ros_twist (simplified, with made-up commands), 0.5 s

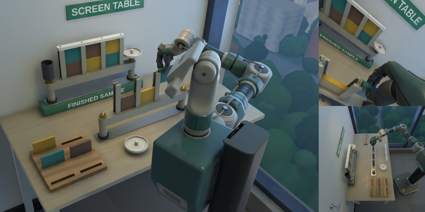R 509 -471 275, 3 1 -100, 94 -33 3, 7, tips 14 36 124, 23 57 125, 6 58 125, -10 43 55, -22 42 51. Base. Camera -298 678 1073, 47 -67 -58, -78 -62 7

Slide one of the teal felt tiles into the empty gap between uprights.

twist: {linear: {x: -0.001, y: 0.003, z: -0.136}, angular: {x: 0.02, y: 0.00, z: 0.00}}
gripper: {position: 0.000}
thumb: {thumb_x: 0.000, thumb_y: 0.000, thumb_z: 0.000}
index: {index_x: 0.000, index_y: 0.000, index_z: 0.000}
middle: {middle_x: 0.000, middle_y: 0.000, middle_z: 0.000}
ring: {ring_x: 0.000, ring_y: 0.000, ring_z: 0.000}
little: {little_x: 0.000, little_y: 0.000, little_z: 0.000}
cmd_vel: {linear: {x: 0.000, y: 0.000}, angular: {z: 0.000}}
